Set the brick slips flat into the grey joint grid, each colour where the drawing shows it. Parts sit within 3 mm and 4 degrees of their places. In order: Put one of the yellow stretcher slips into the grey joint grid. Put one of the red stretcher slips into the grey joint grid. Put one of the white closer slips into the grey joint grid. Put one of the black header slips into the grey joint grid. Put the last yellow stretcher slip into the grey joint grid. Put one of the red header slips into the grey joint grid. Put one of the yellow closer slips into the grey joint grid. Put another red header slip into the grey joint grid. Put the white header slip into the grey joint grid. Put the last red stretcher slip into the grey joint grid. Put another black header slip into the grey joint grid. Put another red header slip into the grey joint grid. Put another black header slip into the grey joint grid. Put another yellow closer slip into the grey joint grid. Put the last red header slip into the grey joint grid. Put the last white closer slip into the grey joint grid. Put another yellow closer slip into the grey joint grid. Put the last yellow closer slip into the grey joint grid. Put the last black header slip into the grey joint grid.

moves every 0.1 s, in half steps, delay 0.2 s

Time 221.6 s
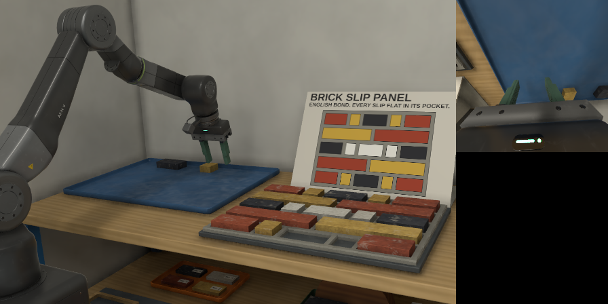C513 R485591634515596524415500552054e418490560

R473502601
R473506601
R475512593
R478516579
R484518559
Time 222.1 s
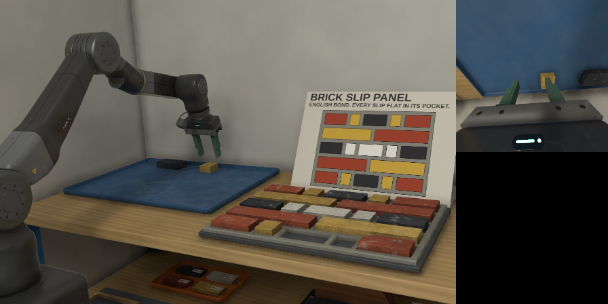C513 R478592663515596524414500552054e416505576

R489520542
R494516524
hold
R498500499
hold
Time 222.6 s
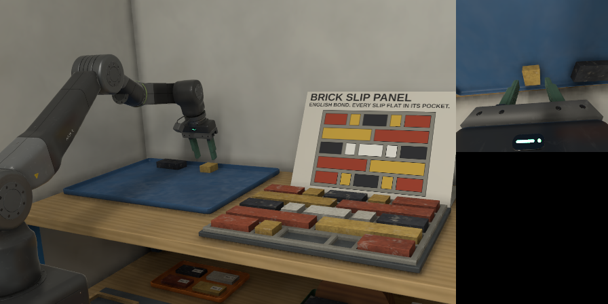C513 R475597676515596524414500552054e415518586

hold
hold
hold
R500498496
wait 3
R504516502
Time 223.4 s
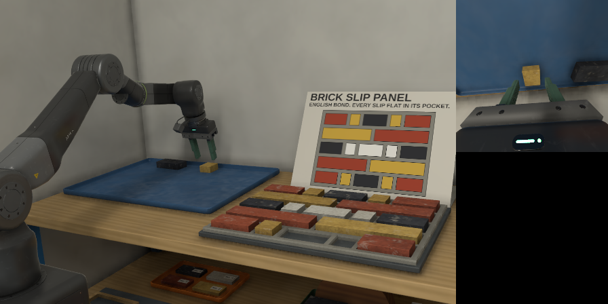C513 R475597675515596525414500552054e415518586

R506532506
R505536507
R503528506501498498500
R503516504
hold
hold
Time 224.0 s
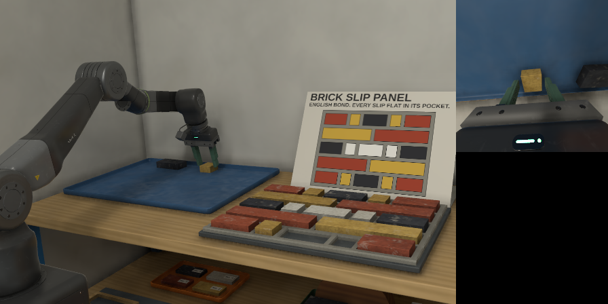C513 R476604677515596525414500551054e416523588

R499498497500500500460
R499500497500500500460
R499500497500500500460
hold
R501498498500500500460
R501498498500500500490
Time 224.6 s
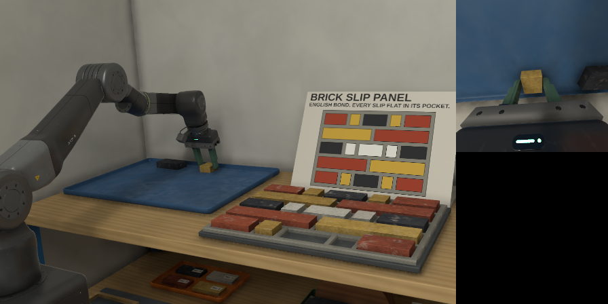C513 R476605677515596525414500551041e417524589

R499498497500500500490
R498498499500500500490
hold
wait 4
R499482497
R500464496
